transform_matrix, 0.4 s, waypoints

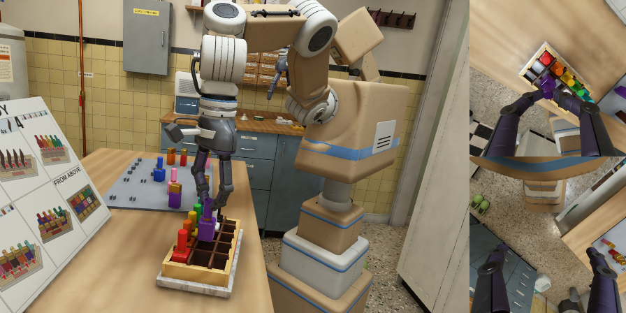R 279 50 1140, 0 0 -100, 0 100 0, 126, tips 0 -74 146, 0 74 147. L -67 727 1000, 1 0 -100, 99 -15 1, 10, tips 0 14 146, 0 -12 146. Base. Camera -418 1071 1223, 64 -72 -27, -73 -68 10
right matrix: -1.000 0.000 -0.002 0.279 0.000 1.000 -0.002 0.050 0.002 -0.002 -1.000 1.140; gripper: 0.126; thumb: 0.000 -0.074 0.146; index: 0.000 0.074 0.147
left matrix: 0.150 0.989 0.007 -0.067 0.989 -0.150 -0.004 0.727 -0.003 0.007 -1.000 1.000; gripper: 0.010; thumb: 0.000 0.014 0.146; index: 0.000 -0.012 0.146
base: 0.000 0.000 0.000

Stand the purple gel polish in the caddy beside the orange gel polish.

right matrix: -1.000 -0.001 -0.001 0.279 -0.001 1.000 -0.002 0.051 0.001 -0.002 -1.000 1.140
left matrix: 0.140 0.990 0.001 -0.066 0.990 -0.140 0.002 0.727 0.002 0.001 -1.000 0.994; gripper: 0.000; thumb: 0.000 -0.001 0.139; index: 0.000 0.011 0.135
